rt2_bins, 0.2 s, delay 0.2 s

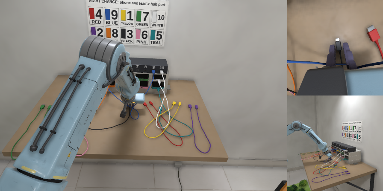R 734 83 15, 43 19 -88, 40 -91 0, 19. Camera 15 -242 609, 78 27 -56, 36 -93 5

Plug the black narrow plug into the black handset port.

0 128 128 128 128 128 128 255
